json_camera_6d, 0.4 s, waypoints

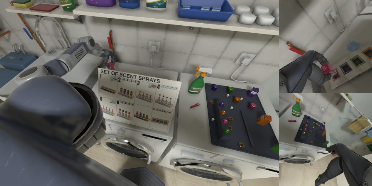R 462 297 302, 0 62 79, 63 -61 48, 96, tips 15 -12 123, 21 106 124, 4 106 125, -13 107 122, -28 104 102. L -200 -195 837, 0 62 79, -49 69 -54, 26, tips 16 -25 124, 24 -66 125, 6 -66 125, -10 -43 56, -22 -42 51. Base. Head 39 52. Camera 677, 0 -62 -79
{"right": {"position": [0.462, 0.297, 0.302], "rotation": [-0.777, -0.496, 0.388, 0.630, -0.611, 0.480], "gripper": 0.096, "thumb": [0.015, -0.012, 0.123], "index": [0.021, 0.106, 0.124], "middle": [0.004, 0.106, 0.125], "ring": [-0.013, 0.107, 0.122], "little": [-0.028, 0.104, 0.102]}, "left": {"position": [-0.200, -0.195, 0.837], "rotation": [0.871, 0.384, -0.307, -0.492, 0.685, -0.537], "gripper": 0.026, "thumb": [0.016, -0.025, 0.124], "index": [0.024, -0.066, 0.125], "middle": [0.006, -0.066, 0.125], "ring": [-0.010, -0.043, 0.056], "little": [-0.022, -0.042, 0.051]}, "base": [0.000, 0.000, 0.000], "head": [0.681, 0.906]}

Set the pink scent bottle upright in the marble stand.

{"right": {"position": [0.463, 0.298, 0.302], "rotation": [-0.777, -0.497, 0.387, 0.630, -0.611, 0.479], "gripper": 0.096, "thumb": [0.015, -0.012, 0.123], "index": [0.021, 0.106, 0.124], "middle": [0.004, 0.106, 0.125], "ring": [-0.013, 0.107, 0.122], "little": [-0.028, 0.104, 0.102]}, "left": {"position": [-0.212, -0.186, 0.858], "rotation": [0.875, 0.380, -0.302, -0.485, 0.689, -0.538], "gripper": 0.012, "thumb": [0.018, -0.049, 0.116], "index": [0.022, -0.054, 0.122], "middle": [0.006, -0.055, 0.121], "ring": [-0.011, -0.043, 0.056], "little": [-0.021, -0.040, 0.052]}, "base": [0.000, 0.000, 0.000], "head": [0.681, 0.906]}
